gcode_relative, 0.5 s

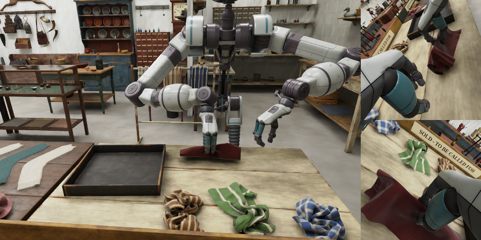R 560 -84 865, -1 0 -100, 100 2 -1, 1, tips 22 46 153, 30 66 154, 6 68 154. L 569 157 924, 1 0 -100, -50 86 0, 35, tips 22 -30 153, 30 -85 155, 6 -86 155. Base. Camera 1575 -107 1402, -93 -11 -36, -11 99 -2

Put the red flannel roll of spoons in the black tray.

T1 G91 G1 X-0.5 Y0.0 Z1.3 A0.0 B0.0 C0.0 S0.0
T2 G91 G1 X0.0 Y0.0 Z0.0 A0.0 B0.0 C0.0 S35.2
